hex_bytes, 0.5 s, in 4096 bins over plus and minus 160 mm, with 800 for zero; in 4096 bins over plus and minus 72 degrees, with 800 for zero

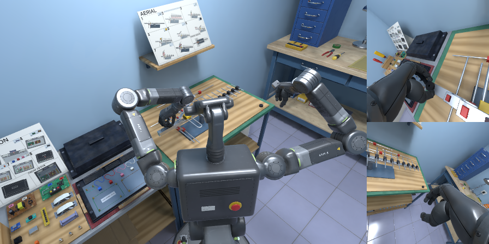R 425 614 819, 0 99 10, 4 -10 99, 28, tips 15 25 124, 24 68 125, 7 68 125, -10 40 66, -21 39 60. L -131 778 880, 0 100 0, 100 0 2, 22, tips 14 -27 125, 24 -64 126, 6 -64 125, -10 -40 66, -21 -39 59. Base. Camera 1739, -4 66 75, 100 6 0

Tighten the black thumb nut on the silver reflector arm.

8027F67FA800800800B5E8008008008008008008008008008008008008008008007F580D7FC7F37FEE7EF3F81072B7B87EA86E7E17FF85F7DD8018017C08097EF7D0800800800
